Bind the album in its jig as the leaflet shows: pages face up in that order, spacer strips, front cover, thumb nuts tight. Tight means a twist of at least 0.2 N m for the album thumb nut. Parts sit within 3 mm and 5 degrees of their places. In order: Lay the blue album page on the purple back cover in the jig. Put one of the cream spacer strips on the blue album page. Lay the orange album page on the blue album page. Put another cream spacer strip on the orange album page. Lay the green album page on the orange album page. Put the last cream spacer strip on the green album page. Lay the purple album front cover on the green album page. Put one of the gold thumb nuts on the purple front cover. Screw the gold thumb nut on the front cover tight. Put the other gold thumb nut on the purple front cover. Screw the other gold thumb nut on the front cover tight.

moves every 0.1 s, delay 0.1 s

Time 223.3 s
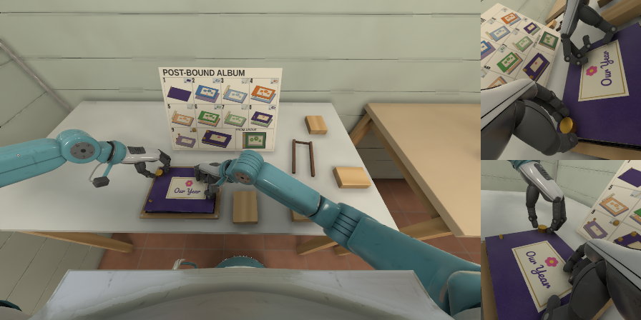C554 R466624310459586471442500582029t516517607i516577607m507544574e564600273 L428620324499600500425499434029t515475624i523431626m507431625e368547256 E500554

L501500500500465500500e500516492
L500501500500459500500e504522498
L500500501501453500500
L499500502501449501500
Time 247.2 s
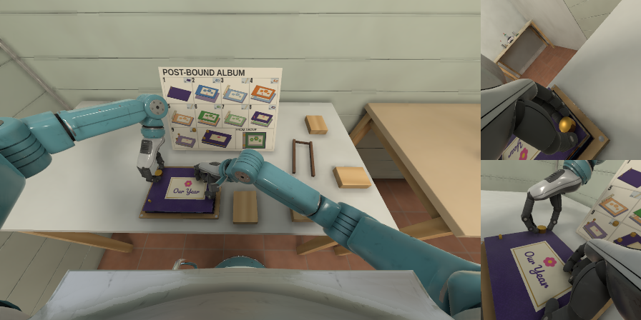C554 R466624310459586471442500582033t516512608i516577607m507544574e564600273 L427619323500600500518500598025t515474624i524433625m506433626e397553293 E500554

L500500500t500496500i500505500m500506500
Lt500496500i500501500m500500499
Lt500497499i499502499m500503498
Lt501482494i498509497m500510496
Lt503470487i497517494m499517493
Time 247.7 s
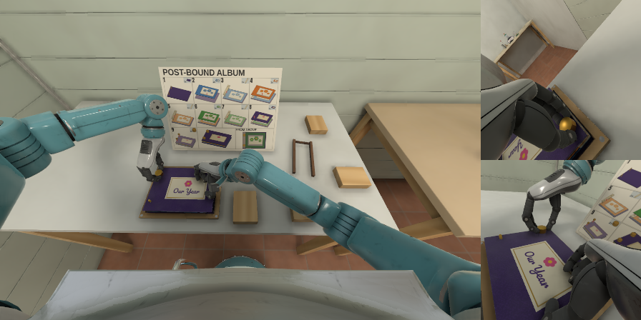C554 R466624310459586471442500582033t516512608i516577607m507544574e564600273 L427619323500600500517500598019t516470624i524436625m506436625e397553293 E500554

Lt502474490i498515495m499514494
Lt502476490
Lt502476491
L500499500500501500500
hold
Rt499498500 L500500500500502500500
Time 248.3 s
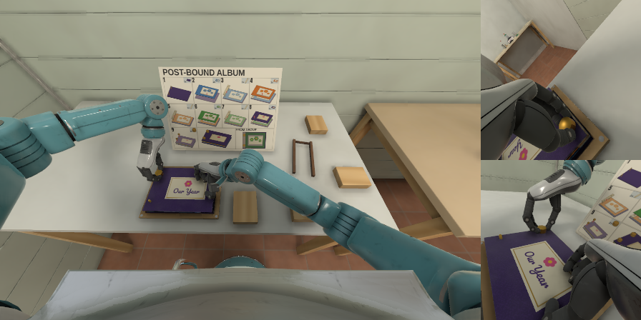C554 R466624310459586471442500582033t516512608i516577607m507544574e564600273 L427620323500600500518500598016t516469624i524437625m506438625e397553293 E500554

L501500500500504500500
L500499500500505500500e502494503
L500499500500506500500e502490504
L500500500500507500500t501472489i498515495m500514494
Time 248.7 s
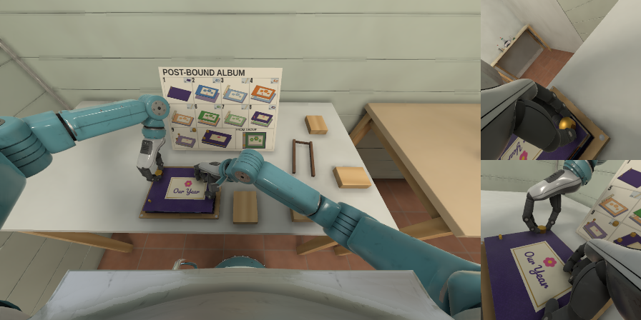C554 R466624311459586471442500582033t516512608i516577607m507544574e564600273 L427620323500600500523500597016t517469624i524437625m505438625e398552293 E500554

L500500500500507500500t501469486i497517494m500516493
L500499501500507500500t501466484i497518493m500517492
L500499501500507500500
L500500500500507500500
